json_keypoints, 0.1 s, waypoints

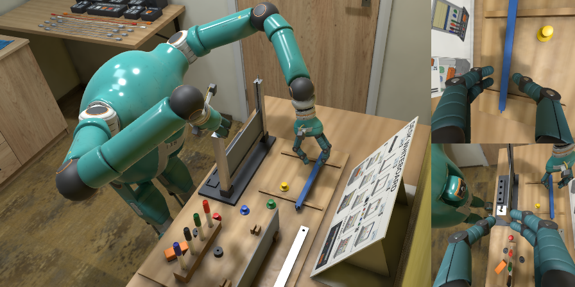R 416 -155 326, -19 58 -80, 98 12 -15, 24, tips 0 -21 146, 12 20 146, -12 20 147. L 615 70 75, 26 -24 -94, -97 -5 -25, 32, tips 0 25 145, 12 -24 146, -12 -24 147. Base. Camera 901 -824 980, -45 61 -65, 86 48 -14
{"right": {"points": [438.6, -224.0, 421.3, 394.1, -157.6, 329.1, 437.2, -152.3, 322.7], "thumb": [0.0, -21.3, 145.6], "index": [11.5, 19.8, 146.4], "middle": [-11.5, 19.6, 146.5]}, "left": {"points": [584.8, 98.7, 187.0, 590.6, 68.3, 68.3, 640.4, 71.2, 81.1], "thumb": [0.0, 24.6, 145.4], "index": [11.5, -23.9, 146.4], "middle": [-11.5, -24.2, 146.8]}, "base": [0.0, 0.0, 0.000]}

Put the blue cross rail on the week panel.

{"right": {"points": [435.3, -269.6, 423.6, 388.9, -200.5, 334.4, 432.3, -194.6, 327.4], "thumb": [0.0, -22.5, 145.5], "index": [11.5, 19.9, 146.4], "middle": [-11.5, 19.7, 146.5]}, "left": {"points": [584.2, 97.5, 180.0, 590.0, 67.0, 61.3, 639.8, 69.9, 74.1], "thumb": [0.0, 24.8, 145.5], "index": [11.5, -23.8, 146.5], "middle": [-11.5, -23.7, 146.4]}, "base": [0.6, 0.3, 0.000]}
